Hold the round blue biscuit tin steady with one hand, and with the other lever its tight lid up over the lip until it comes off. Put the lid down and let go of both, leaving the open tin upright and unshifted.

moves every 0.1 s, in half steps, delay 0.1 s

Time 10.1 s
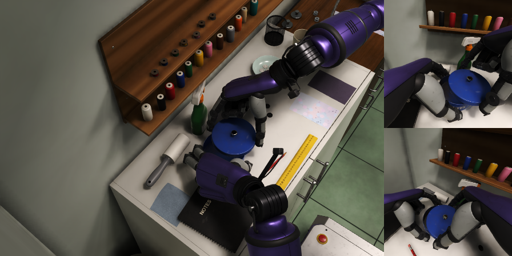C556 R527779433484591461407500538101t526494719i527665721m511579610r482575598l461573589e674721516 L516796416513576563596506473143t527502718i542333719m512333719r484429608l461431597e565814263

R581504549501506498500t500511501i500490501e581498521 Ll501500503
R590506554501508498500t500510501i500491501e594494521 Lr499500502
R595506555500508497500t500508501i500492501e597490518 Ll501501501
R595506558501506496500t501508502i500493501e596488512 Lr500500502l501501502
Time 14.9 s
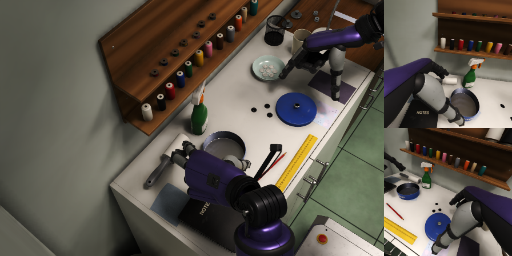C556 R594771475481593468415500552118t526484717i526680718m511576629r483570615l463568604e757703516 L509769403513577563596506473168t526516717i541320719m511320719r483430616l463432604e549807268

done
